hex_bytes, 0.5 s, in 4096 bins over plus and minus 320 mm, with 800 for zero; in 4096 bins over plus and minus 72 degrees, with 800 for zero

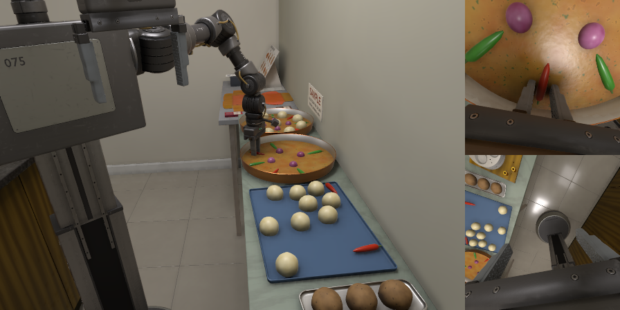R -130 91 436, 0 100 0, -81 0 -59, 110. L 62 559 1191, 0 100 0, -48 0 -88, 26. Base. Camera 578, -3 43 90, 100 6 0

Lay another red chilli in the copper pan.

8008008008008008000008D68AA6A281A811881C44800800800
